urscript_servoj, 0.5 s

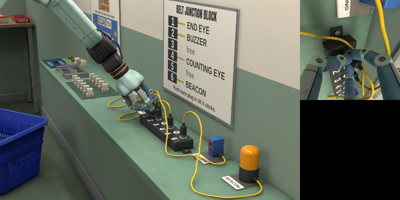R joints -9 40 89 -65 23 99, 665 23 49, 54 -26 -80, 65 -47 59, 4, tips 0 -4 141, 12 3 144, -13 6 145. Torso joints 266. Base. Camera 36 -1196 509, 44 85 -30, 89 -46 0
servoj([-0.1561, 0.7009, 1.5597, -1.1341, 0.4026, 1.7317])
rq_move(247)
set_thumb([0.000, -0.004, 0.141])
set_index([0.012, 0.003, 0.144])
set_middle([-0.013, 0.006, 0.145])
set_torso([0.266])
set_base([0.000, 0.000, 0.0000])

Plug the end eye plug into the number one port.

servoj([-0.1547, 0.6909, 1.5606, -1.1110, 0.4056, 1.7055])
rq_move(241)
set_thumb([0.000, 0.007, 0.134])
set_index([-0.012, -0.007, 0.128])
set_middle([0.013, -0.008, 0.127])
set_base([0.000, 0.000, 0.0001])
